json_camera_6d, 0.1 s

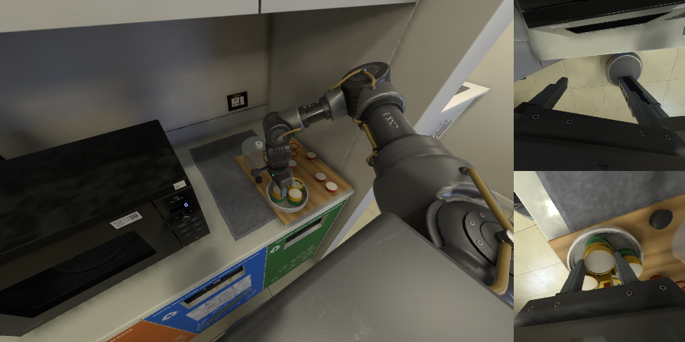R 90 72 738, 12 65 75, -42 -65 63, 51. L -439 187 193, 0 69 72, 98 -15 14, 110. Base. Head -32 46. Camera 1581, 0 -69 -72
{"right": {"position": [0.090, 0.072, 0.738], "rotation": [-0.899, 0.389, -0.202, -0.423, -0.649, 0.633], "gripper": 0.051}, "left": {"position": [-0.439, 0.187, 0.193], "rotation": [-0.205, -0.704, 0.680, 0.979, -0.150, 0.140], "gripper": 0.110}, "base": [0.000, 0.000, 0.000], "head": [-0.557, 0.803]}

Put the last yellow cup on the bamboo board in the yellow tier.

{"right": {"position": [0.090, 0.073, 0.739], "rotation": [-0.899, 0.389, -0.202, -0.424, -0.649, 0.632], "gripper": 0.048}, "left": {"position": [-0.439, 0.187, 0.193], "rotation": [-0.205, -0.704, 0.680, 0.979, -0.150, 0.140], "gripper": 0.110}, "base": [0.000, 0.000, 0.000], "head": [-0.557, 0.803]}
